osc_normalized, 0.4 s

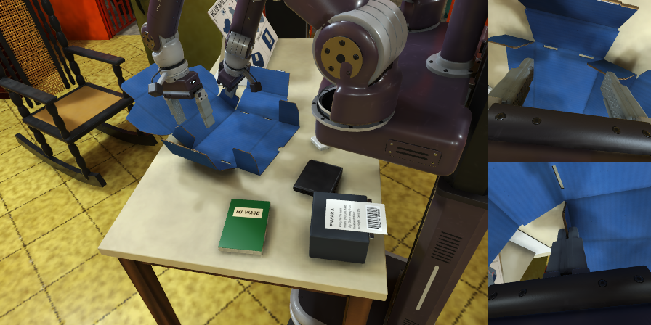R 523 -96 80, 43 -25 -87, 15 97 -21, 2. L 476 133 135, -19 0 -98, 98 -2 -19, 92. Base. Camera -72 679 634, 45 -60 -66, -85 -52 -11

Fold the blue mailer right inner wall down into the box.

[-0.128, -0.002, -0.025, 0.007, -0.444, 0.014, 1.00, 0.000, 0.000, 0.000, 0.000, 0.000, 0.000, -0.95, 0.000, 0.000, 0.000]
